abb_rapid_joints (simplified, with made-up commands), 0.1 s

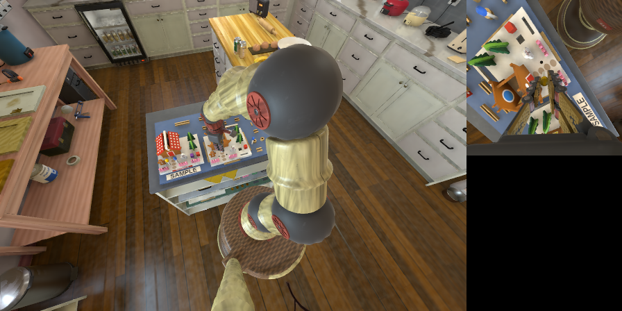R joints 8 -12 34 117 -9 37 -37, 425 -79 142, 6 -10 -99, -59 80 -12, 15. Torso joints 221. Base. Camera 26 151 836, 39 -31 -87, -62 -79 0
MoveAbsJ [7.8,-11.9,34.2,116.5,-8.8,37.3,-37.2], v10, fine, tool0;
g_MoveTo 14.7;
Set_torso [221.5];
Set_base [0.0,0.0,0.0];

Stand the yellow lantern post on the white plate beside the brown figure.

MoveAbsJ [5.2,-10.5,36.4,116.7,-9.7,32.9,-35.9], v300, fine, tool0;
g_MoveTo 0.0;
Set_base [-0.1,0.1,0.0];
